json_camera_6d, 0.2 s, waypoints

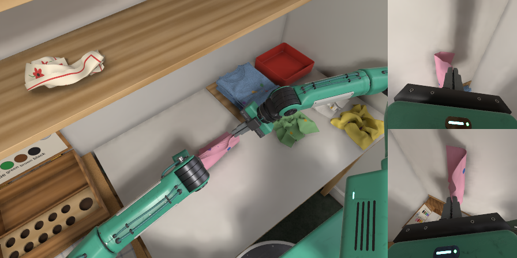R 149 13 947, -62 47 63, 64 76 7, 3. L -26 123 877, -10 6 99, -50 -87 0, 2. Base. Camera 938, -7 -58 -81
{"right": {"position": [0.149, 0.013, 0.947], "rotation": [0.446, -0.443, 0.777, 0.641, 0.764, 0.067], "gripper": 0.003}, "left": {"position": [-0.026, 0.123, 0.877], "rotation": [-0.862, 0.495, -0.112, -0.498, -0.867, 0.000], "gripper": 0.002}, "base": [0.000, 0.000, 0.000]}

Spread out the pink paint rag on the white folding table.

{"right": {"position": [0.162, 0.041, 0.956], "rotation": [0.447, -0.479, 0.755, 0.688, 0.724, 0.052], "gripper": 0.000}, "left": {"position": [-0.013, 0.150, 0.885], "rotation": [-0.862, 0.492, -0.118, -0.500, -0.865, 0.045], "gripper": 0.000}, "base": [0.000, 0.000, 0.000]}
